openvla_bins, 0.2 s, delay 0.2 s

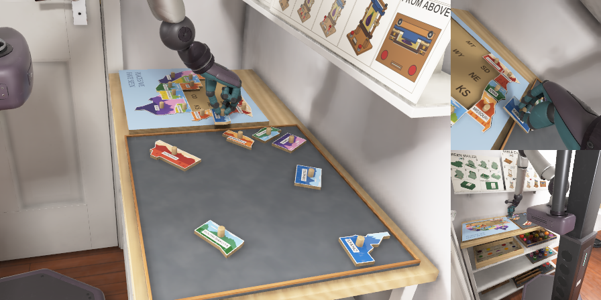R -8 -103 1090, -2 86 51, 92 -19 35, 3, tips 15 36 124, 24 54 125, 6 56 125, -10 43 56, -22 42 51. Base. Camera 511, 6 -87 -49

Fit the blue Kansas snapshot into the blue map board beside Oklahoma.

116 116 148 128 125 127 0 128 128 128 128 128 128 128 128 128 128 128 128 128 128 128 128 128 128
